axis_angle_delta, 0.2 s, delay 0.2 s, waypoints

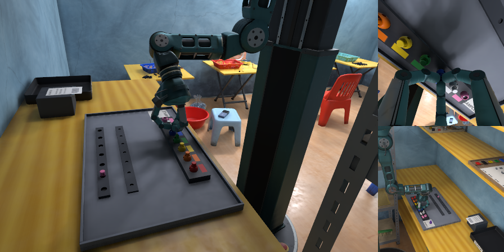R 346 -36 39, 1 0 -100, 6 -100 0, 6, tips 0 -11 136, 10 6 136, -10 6 136. Base. Camera 671 536 394, -50 -74 -46, -84 54 5

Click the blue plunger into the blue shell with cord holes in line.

position: 0.0 0.0 0.2; rotation: -0.10 0.99 -0.08 0.5; gripper: 0.8; thumb: 0.0 1.8 -1.4; index: -2.3 -1.3 -2.3; middle: 2.3 -1.3 -2.3
base: 0.0 0.0 0.0
